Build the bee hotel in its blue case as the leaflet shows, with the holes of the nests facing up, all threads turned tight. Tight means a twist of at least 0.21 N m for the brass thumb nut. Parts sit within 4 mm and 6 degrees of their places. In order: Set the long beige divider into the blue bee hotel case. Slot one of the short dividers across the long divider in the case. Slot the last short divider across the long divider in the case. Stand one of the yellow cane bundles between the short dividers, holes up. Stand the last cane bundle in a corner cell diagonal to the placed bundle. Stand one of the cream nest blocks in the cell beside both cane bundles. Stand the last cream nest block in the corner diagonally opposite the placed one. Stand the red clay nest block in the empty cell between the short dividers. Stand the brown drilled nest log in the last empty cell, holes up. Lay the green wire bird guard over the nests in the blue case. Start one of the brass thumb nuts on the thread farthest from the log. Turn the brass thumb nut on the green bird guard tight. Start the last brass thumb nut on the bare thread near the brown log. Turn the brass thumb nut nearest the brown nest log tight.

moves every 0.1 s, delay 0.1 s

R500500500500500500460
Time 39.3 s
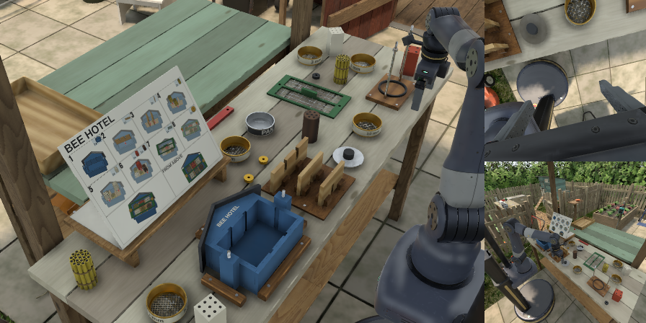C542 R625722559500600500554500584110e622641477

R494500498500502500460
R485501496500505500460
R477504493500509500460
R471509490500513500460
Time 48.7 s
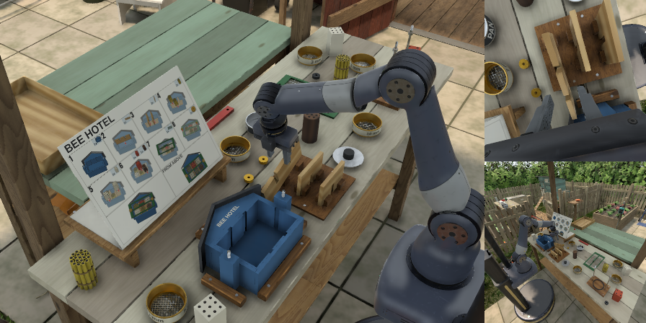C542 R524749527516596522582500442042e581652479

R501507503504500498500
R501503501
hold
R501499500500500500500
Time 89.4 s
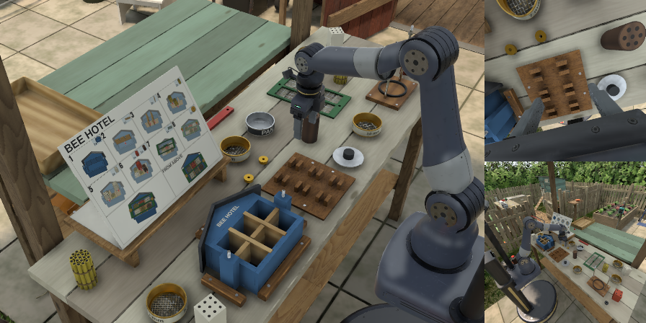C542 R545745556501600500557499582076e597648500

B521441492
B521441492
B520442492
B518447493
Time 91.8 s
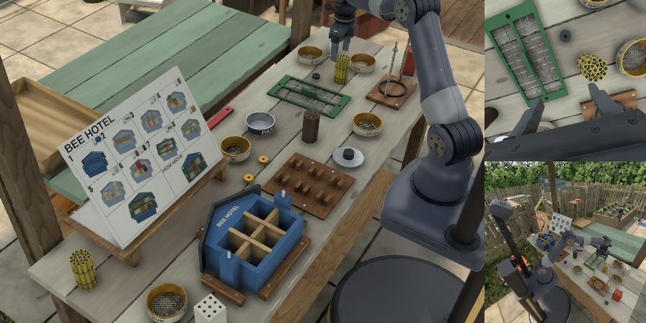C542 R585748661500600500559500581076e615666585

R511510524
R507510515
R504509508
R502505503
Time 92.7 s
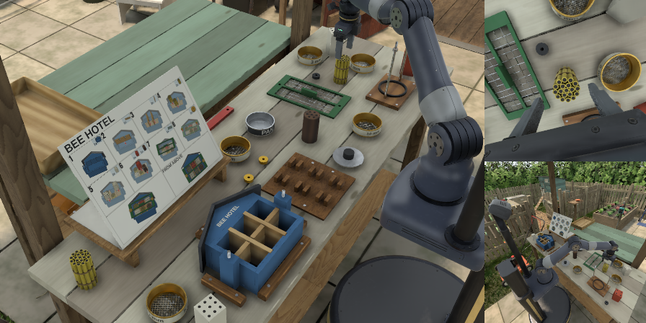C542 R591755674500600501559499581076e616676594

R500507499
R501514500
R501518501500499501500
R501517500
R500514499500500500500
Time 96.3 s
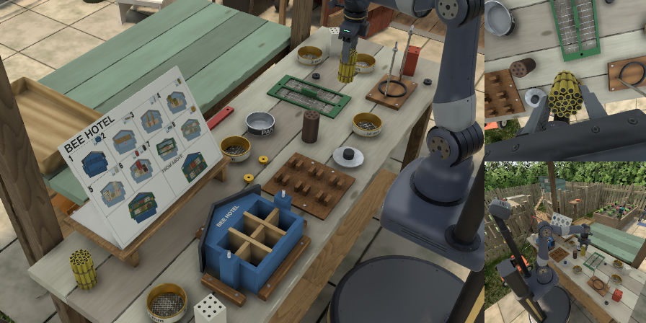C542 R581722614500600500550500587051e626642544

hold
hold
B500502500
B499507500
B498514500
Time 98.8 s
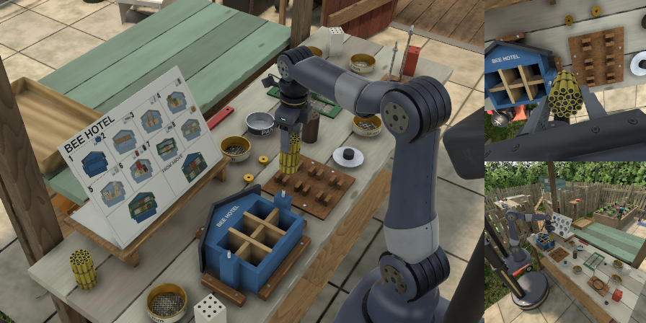C542 R528722508500600500549500587051e573642439

B494539500
B495533500
B496526500
B497519500
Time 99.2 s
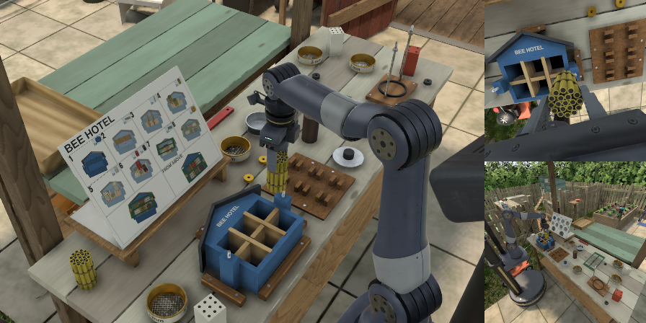C542 R520722492500600500549500587051e565642423

B498511500
hold
hold
hold
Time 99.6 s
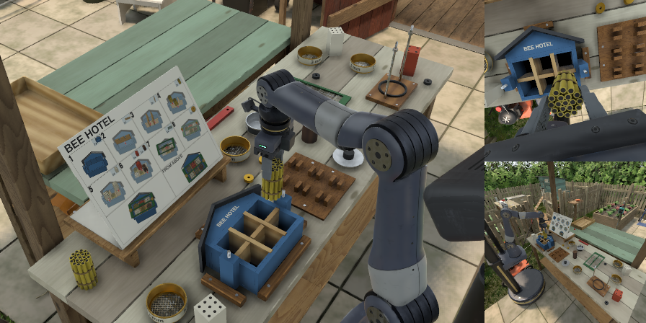C542 R517722487500600500549499587051e563642418

hold
R500500498
R500501492
R499503483500499500500
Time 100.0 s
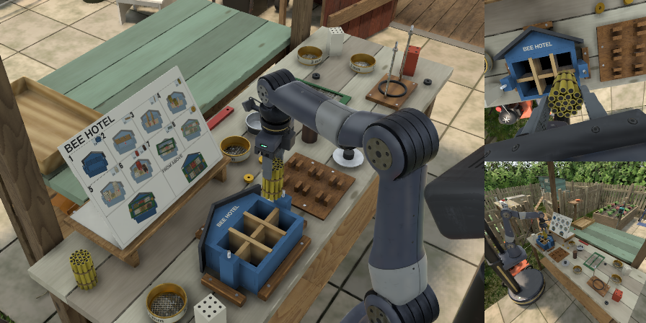C542 R517722487500600500549500587051e563642418

R498507474
R497513469500499500500
R497519470
R497523476500499500500
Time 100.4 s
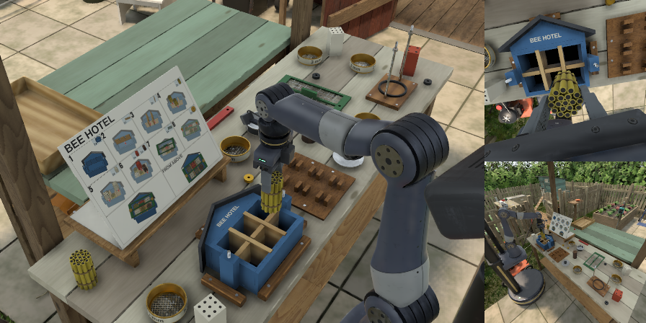C542 R516725477500600501548499588051e565641412

R498525484
R499522491
R500517496
R501512498
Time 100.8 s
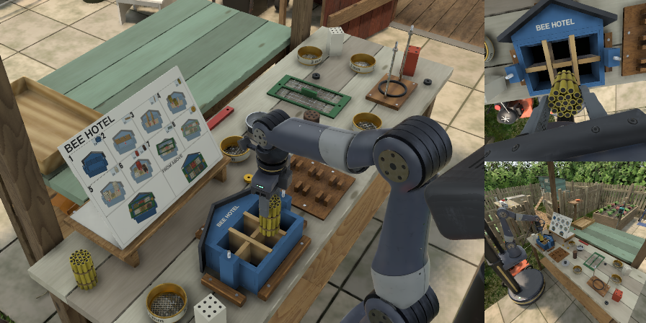C542 R515736469500600501547499588051e565641411

R501507499
hold
hold
hold
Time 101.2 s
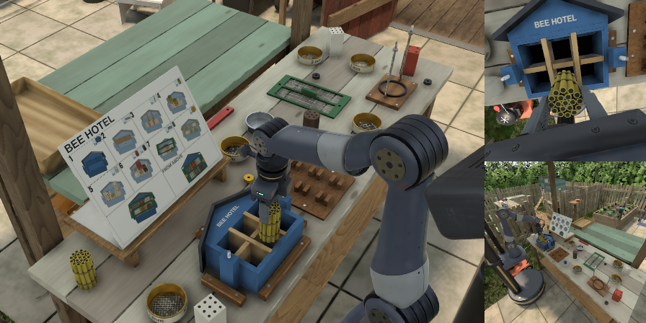C542 R515740468500600501547499588051e564641412

hold
hold
R500499501
hold
R501499501
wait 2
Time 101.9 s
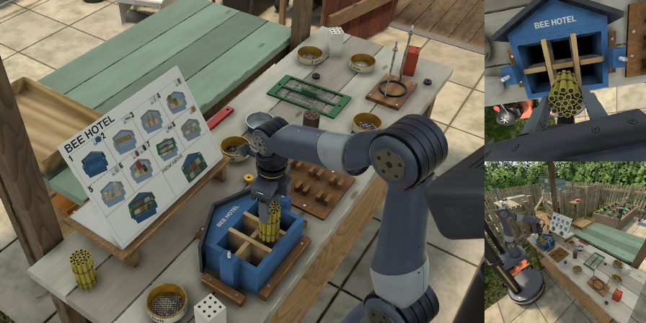C542 R515739469500600501547499588051e564641412

R500500500
R500501500500499500500
R501502500
R501503500
R501504500
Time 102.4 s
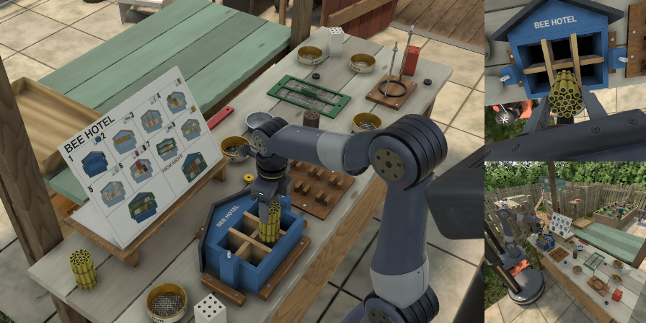C542 R515740469500600501546499589051e564641412

R501505500
R501505500
R500505500
R500505500
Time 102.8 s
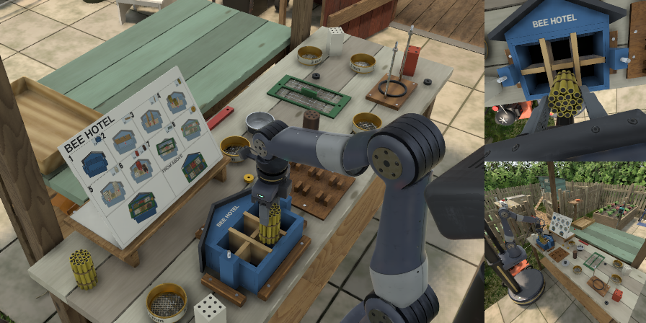C542 R515742469500600501546499589051e563641413

hold
hold
hold
R501505500
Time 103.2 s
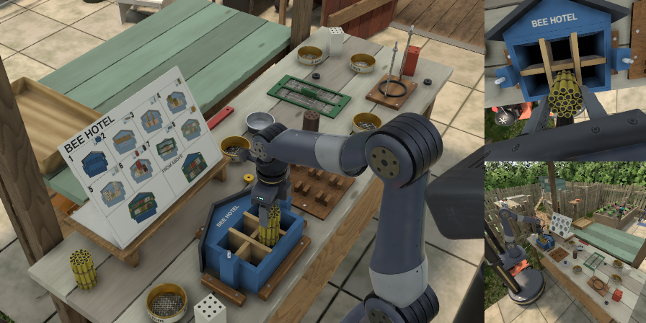C542 R515743469500600501546499589051e563641413

R501511500
R500517500
R500520500
R500523500
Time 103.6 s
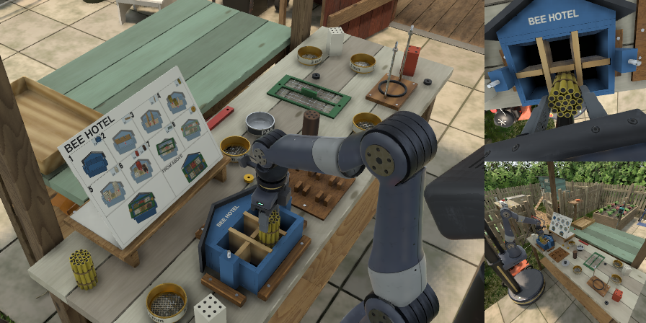C542 R515749469500600501546499589051e561642415

R500522500
R501519499
R501516499499500501500
R501512500
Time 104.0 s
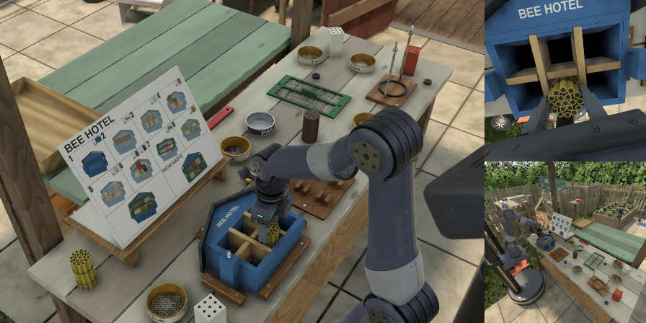C542 R515759469500600500546500589051e557644420

R501508500
R500504500
hold
hold
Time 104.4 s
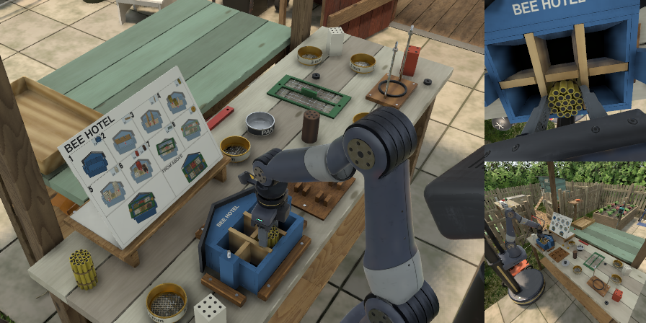C542 R515762469500600500547500589051e555645422

R501500500500500500510
R501498500500500500505
R501489500
R500478500
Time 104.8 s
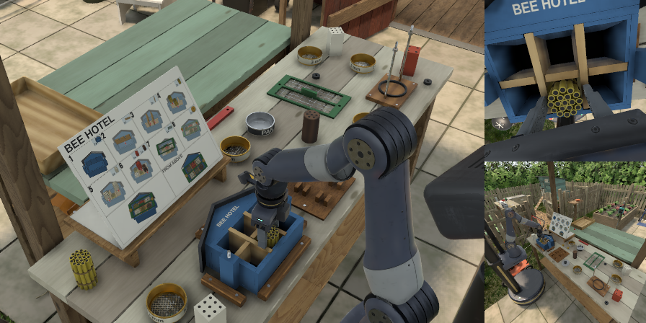C542 R515761469500600499546500589056e555645422

R497472499
R491472498
R478478496
R465487494500500501521
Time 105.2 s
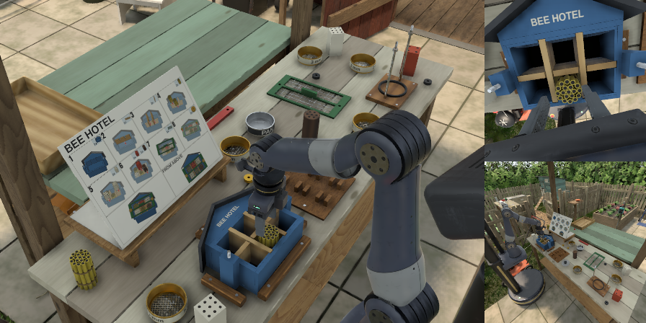C542 R512749468500600500547500589056e559643417

R455493492501501502500
R450495492502501504500
R449496492502502505500
R448498492502502505500
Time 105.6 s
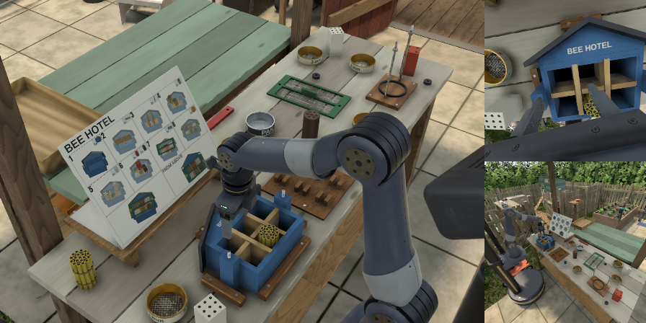C542 R492746465496600502548500588077e552644418

R447500492503502505500
R447500492503502505500
R448499492503502506500
R448499492503503506500
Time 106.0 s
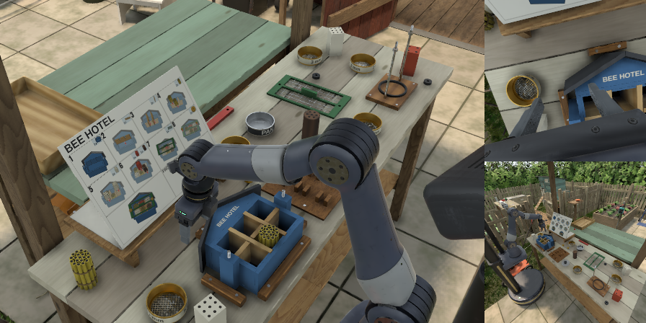C542 R468746461490599506551500586077e541649419

R448499492503503506500
R448499493504502506500
R449499494504502506500
R449500493503502505500
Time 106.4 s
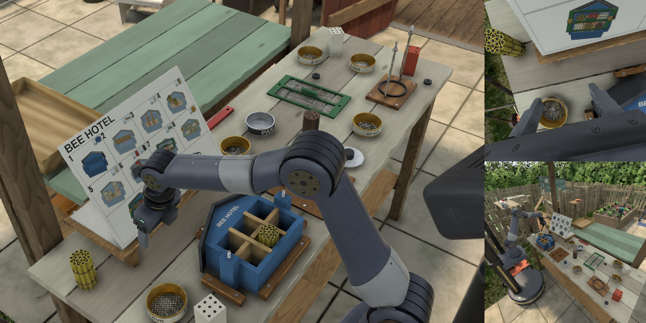C542 R444746458482598512554499584077e529655419

R448502493503502505500
R449504492503502505500
R452506492503502505500
R455507492503502504500
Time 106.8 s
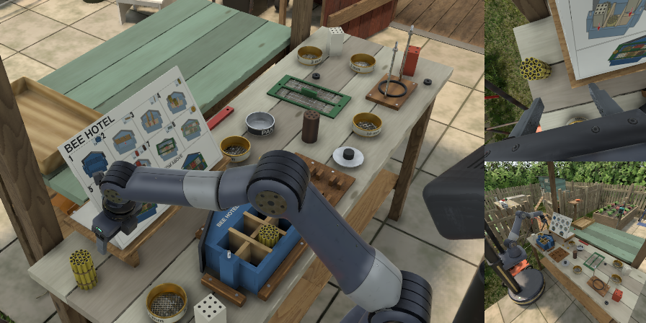C542 R421748455476596517557499582077e515666419

R462507493502501503500
R469508494501500502500
R479509496
R488509498
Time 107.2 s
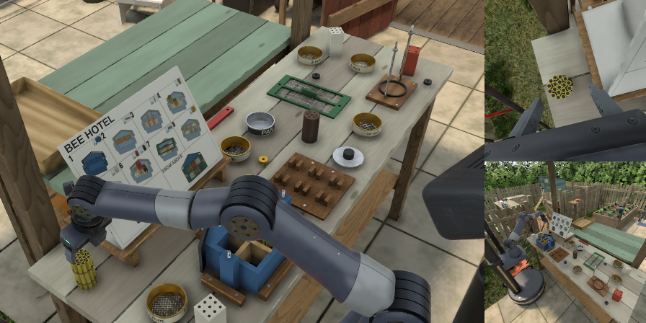C542 R405752452474594520558499581077e502680418

R495505499500500501500
hold
hold
hold
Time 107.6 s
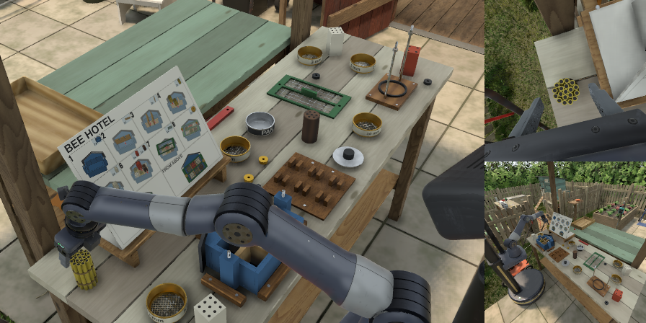C542 R403754451473594520558499581077e499685418

hold
hold
hold
R502498500
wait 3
R501507501
R500515501
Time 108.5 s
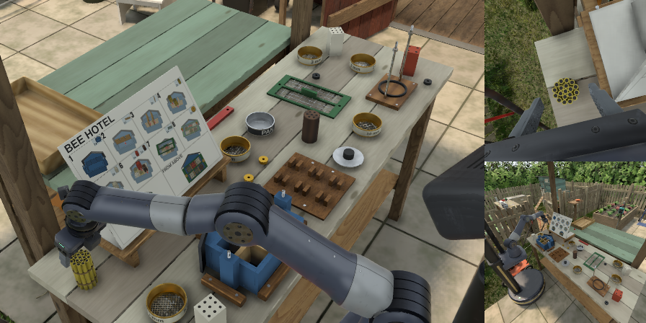C542 R403754451473594520558499581077e500684418

R498518502
R497516503
R498513503
R499508502
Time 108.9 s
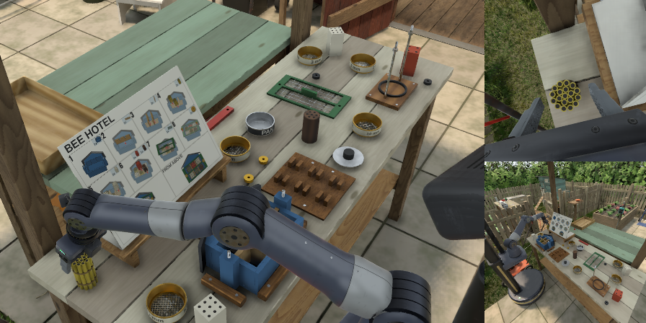C542 R402761452473594520558499581077e498688418

hold
R501500501
R501499500500500501468
hold
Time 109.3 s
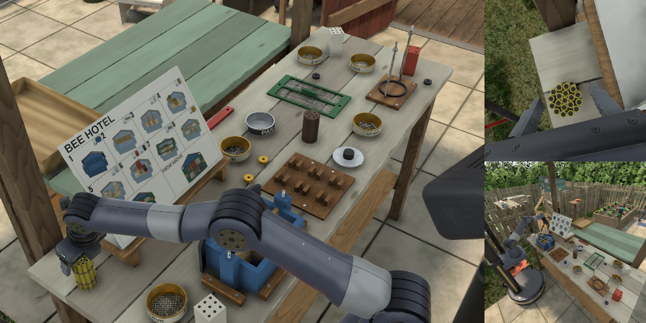C542 R401764453473594520558499581077e497690419

hold
hold
hold
hold
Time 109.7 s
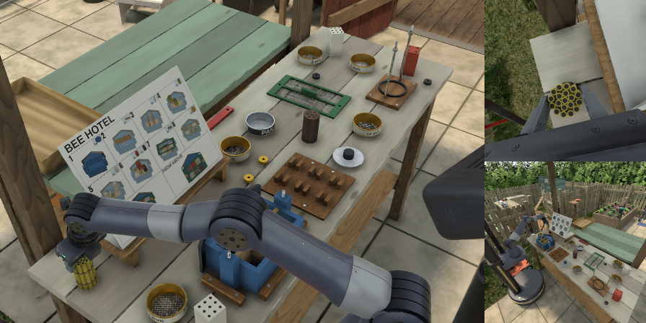C542 R401764452472594520558500581051e497689419

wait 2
R505489499
R511479497
R523473492500501500500
R535475488
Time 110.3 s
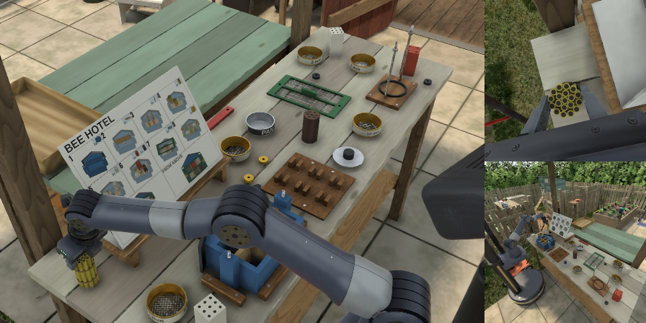C542 R403760452472594520558500581051e499685418

R544480485500502500500
R549486483
R551489484500502499500
R552488489500503499500
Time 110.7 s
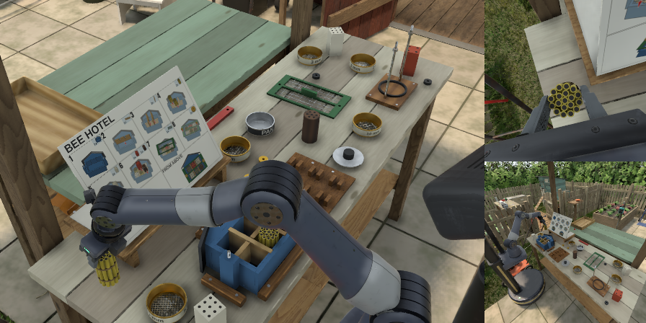C542 R420751445472594521560500580051e514665413

R549482499500503499500
R546474508
R543470516500502499500
R541470521500503500500
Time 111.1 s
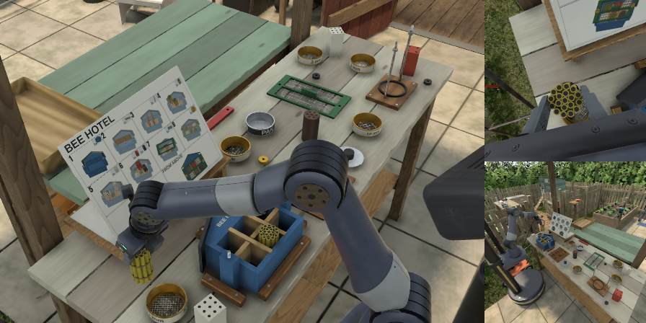C542 R441743444473594522563499578051e531652410

R542474524500503500500
R545480524500503499500
R547490522500503499500
R549498521500503500500
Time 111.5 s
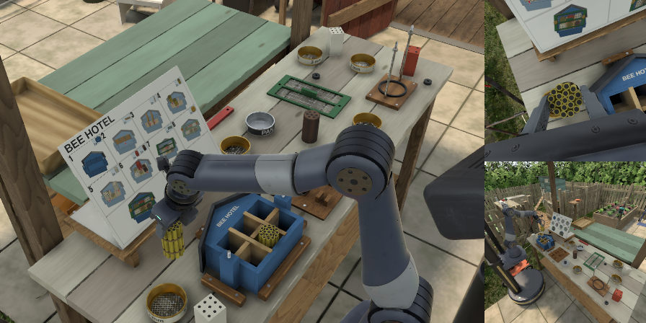C542 R460732453475594523566499575051e548644410

R549503519
R547506517500502500500
R539508513
R532510510500501499500
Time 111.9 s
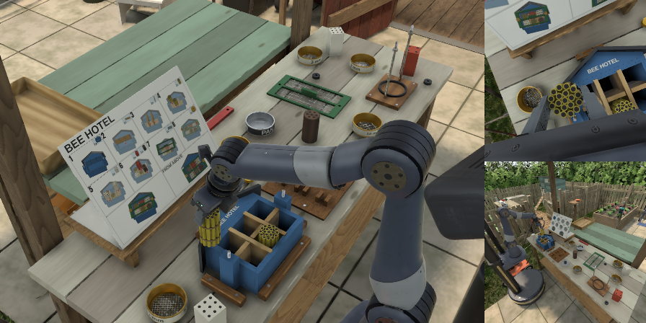C542 R481733462475594524568500573051e561641408

R522511507
R514511505
R507507502
hold
